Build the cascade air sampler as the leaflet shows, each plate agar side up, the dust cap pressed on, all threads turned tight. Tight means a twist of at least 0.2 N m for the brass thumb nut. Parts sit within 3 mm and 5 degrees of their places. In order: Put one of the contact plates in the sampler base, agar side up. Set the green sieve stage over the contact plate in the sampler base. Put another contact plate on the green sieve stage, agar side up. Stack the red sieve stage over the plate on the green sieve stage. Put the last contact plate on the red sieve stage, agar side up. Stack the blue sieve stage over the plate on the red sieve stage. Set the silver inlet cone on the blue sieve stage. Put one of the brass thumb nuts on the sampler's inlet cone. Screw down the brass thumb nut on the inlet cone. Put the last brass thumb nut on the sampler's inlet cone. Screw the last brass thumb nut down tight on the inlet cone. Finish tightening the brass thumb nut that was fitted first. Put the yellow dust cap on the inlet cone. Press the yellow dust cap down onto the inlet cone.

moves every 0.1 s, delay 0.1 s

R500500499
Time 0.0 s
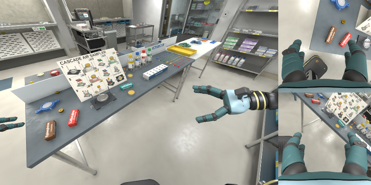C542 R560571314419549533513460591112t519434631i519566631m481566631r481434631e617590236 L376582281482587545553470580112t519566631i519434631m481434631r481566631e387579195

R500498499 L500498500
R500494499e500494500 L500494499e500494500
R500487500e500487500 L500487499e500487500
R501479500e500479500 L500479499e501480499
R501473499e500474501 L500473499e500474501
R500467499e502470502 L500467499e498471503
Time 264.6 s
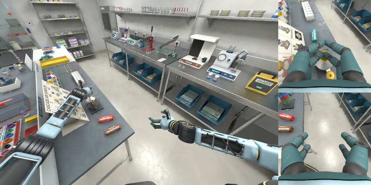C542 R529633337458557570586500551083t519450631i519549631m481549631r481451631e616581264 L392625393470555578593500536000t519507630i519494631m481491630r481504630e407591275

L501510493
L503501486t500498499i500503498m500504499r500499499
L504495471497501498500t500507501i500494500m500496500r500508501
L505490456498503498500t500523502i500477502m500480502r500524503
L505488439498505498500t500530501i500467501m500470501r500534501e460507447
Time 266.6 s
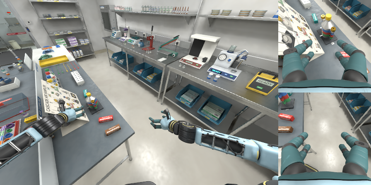C542 R529633336458557570586500551083t519450631i519549631m481549631r481451631e618581262 L398621340484560579598499520061t519538631i519461631m481462631r481539631e377577226

hold
hold
hold
hold
hold
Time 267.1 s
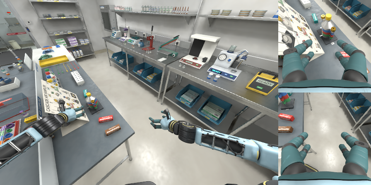C542 R529633336458558570586500551083t519450631i519549631m481549631r481451631e618581262 L398621340484560579598499520061t519538631i519461631m481462631r481539631e377577226

done
